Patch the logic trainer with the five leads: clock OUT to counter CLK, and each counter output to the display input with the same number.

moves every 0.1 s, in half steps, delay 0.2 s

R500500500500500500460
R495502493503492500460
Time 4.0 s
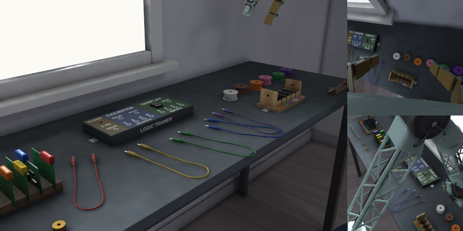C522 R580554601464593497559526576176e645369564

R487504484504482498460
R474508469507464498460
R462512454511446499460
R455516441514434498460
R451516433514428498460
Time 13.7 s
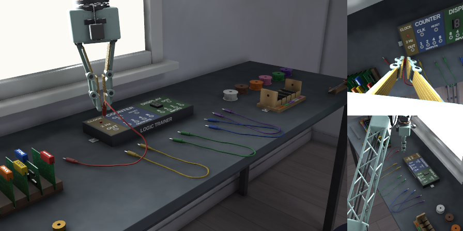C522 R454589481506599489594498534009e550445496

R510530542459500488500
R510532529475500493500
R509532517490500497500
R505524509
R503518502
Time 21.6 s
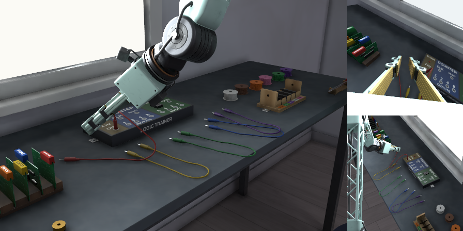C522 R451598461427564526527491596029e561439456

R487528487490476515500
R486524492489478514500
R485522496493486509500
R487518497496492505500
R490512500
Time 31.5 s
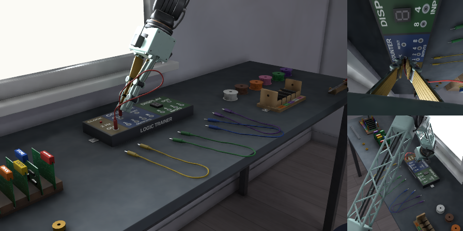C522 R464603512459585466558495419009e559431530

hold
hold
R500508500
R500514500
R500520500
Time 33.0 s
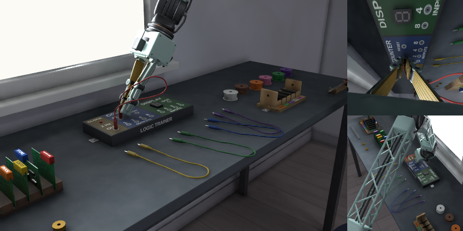C522 R464606513458584465559495419009e558433531

R500498500
R500496500
hold
hold
R500500500
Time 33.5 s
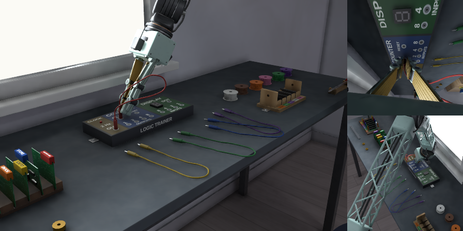C522 R464606513460585466558495419009e558433530

hold
hold
hold
R500500500500500500511
hold
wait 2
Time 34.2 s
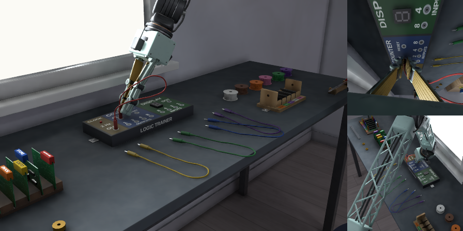C522 R464606513459585466558495419016e558433530

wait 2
R506486505
R515470510
R530454511
R542454505
R552472486
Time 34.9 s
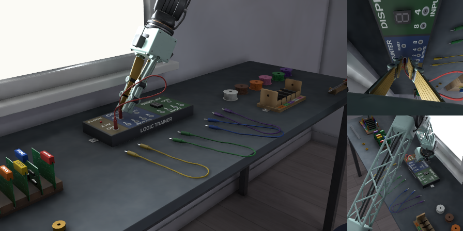C522 R466602514459585466558495419021e560430531

R561498465
R553518443
R542522431
R523518423
R504512421
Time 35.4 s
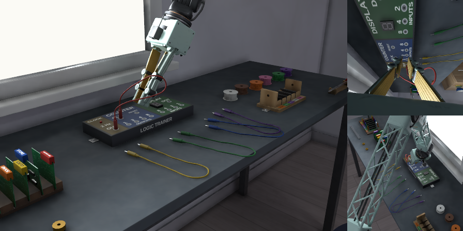C522 R479597507458584466558496418021e566420527

R485506419
R470504422
R459504429
R452502436
R444500442
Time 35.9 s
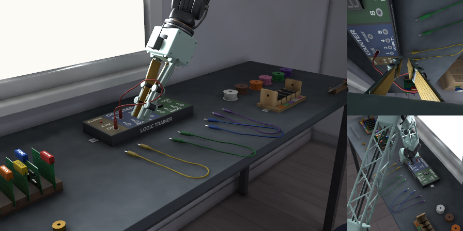C522 R478600486459585466558495419021e563422512

R436498452
R428498463
R422496473
R418494491
R417494505
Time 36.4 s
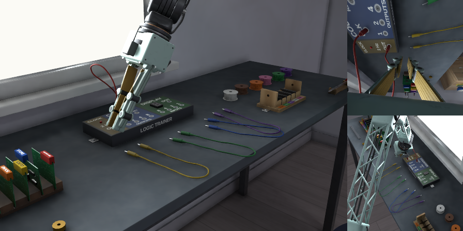C522 R462601472461586466558495419021e558428501

R418496522
R423496533
R431498545
R438498553
R450496553
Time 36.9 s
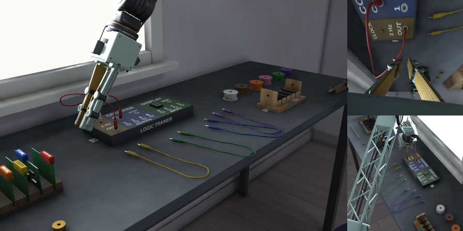C522 R441600475461586466558495419021e552439503

R465496544
R478498528
R488498516
hold
R499500502
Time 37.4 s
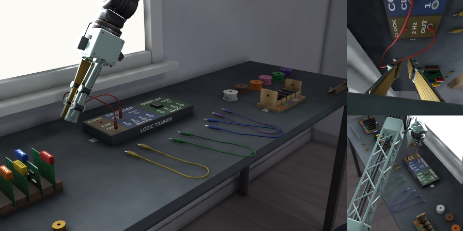C522 R429599486461585466559494419021e549447511

hold
hold
R501486498507496501509
R501470496514490501500
R509456489526480500500
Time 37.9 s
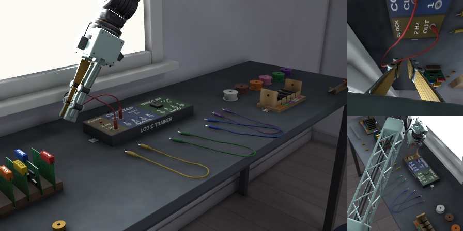C522 R429599487459585466558495419021e549447511

R516452490536476500500
R527454486540474501500
R538456482540472498500
R546468481542472495500
R556476481542472492500
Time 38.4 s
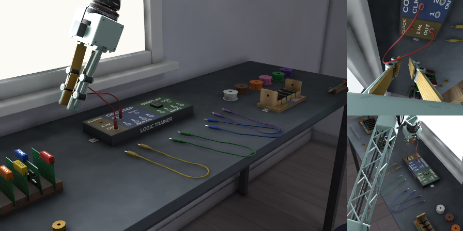C522 R433587484463591482574517435030e556433499

R565480480542472492500
R571488482543472491500
R579494481546470491500
R582502484547470489500
R588506486547470489500
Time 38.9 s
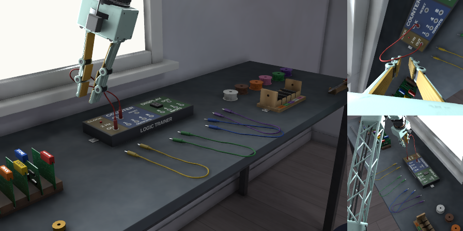C522 R448582479469595504588530463030e562424486

R587512487549470490500
R590516490550468492500
R592518491550466492500
R592524494550466492500
R589528497549464493500
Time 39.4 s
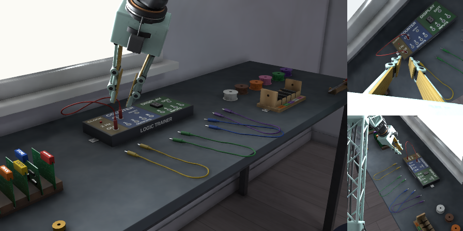C522 R471584475469589534595531504030e570418467

R585532499549460496500
R582532504547458499500
R576534504542458498500
R571536508538456500500
R562536511532456502500
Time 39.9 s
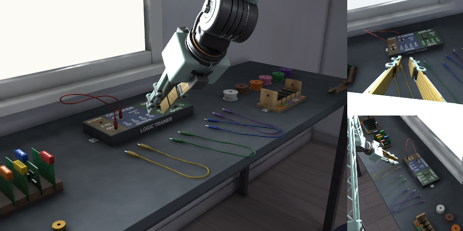C522 R494591474455571554585516550030e574422447

R554534512523456503500
R547534515516460502500
R540538517507466501500
R528536517503476500500
R515528517501488498500
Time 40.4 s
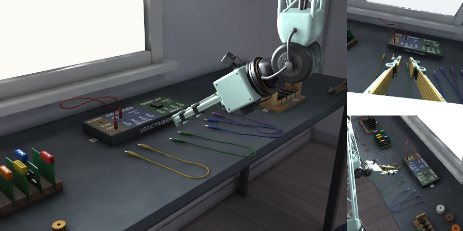C522 R511600476431556546556501583030e570435438

R504520511
R499514507
R498508506
R498504503
hold
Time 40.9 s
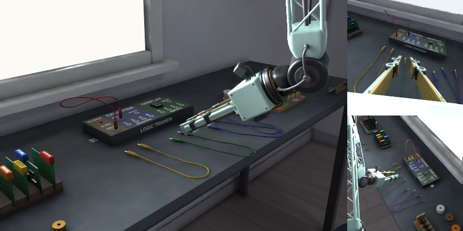C522 R514607479426555538546500589030e565442441

hold
hold
hold
R493512505
R485524509
R478534511
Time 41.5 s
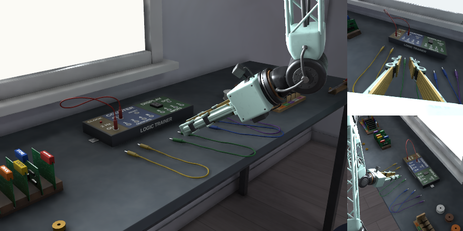C522 R514607480427556539547500588030e564443442

R478534511500498500500
R481528511
R488520508
R493510502
hold
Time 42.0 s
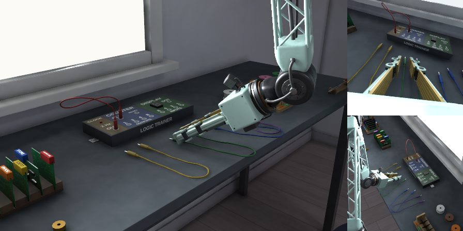C522 R509615483427556539546499589030e559451445

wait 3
R500502500500500500490
R500502500500500500490
R500502500500500500490
hold
R500500500498500499480
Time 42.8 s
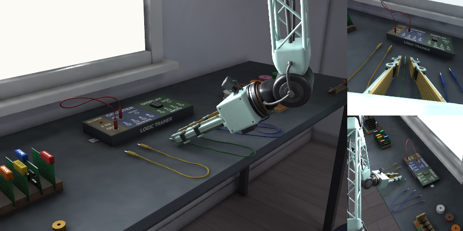C522 R508616483426555538546500589025e558452446

hold
R500500500
R500500500
hold
hold
R502494501
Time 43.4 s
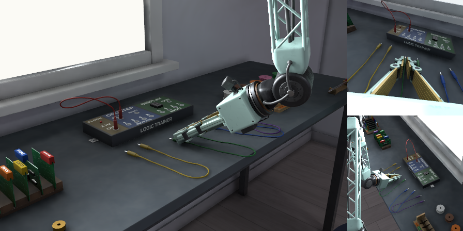C522 R508616483426556538546500589009e558452446

R502488501
R501476498505504497500
R499466494510510490500
R498462493511518483500
R495460493509526476500
R493462492503528474500
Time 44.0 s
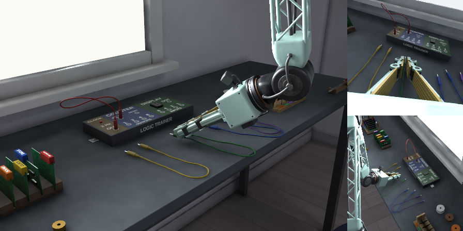C522 R508611483430557543550494587009e564442444

R492462494494530475500
R490464503490528477500
R487466510485528478500
R486466514481528479500
R482468519477526481500
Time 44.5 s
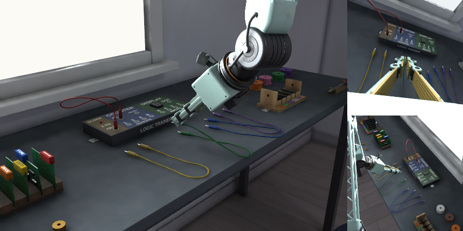C522 R507601482455569557566483573009e571428446

R480470525475524483500
R479474532474524484500
R478478537474526484500
R477480538472526483500
R475486541471524485500
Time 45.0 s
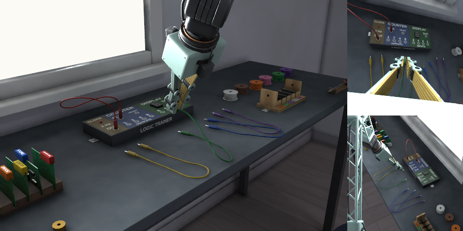C522 R502593487481585549580484559009e572417463

R472488544468524485500
R471492549466522485500
R471496549461522484500
R473502547458520485500
R473508547453518485500
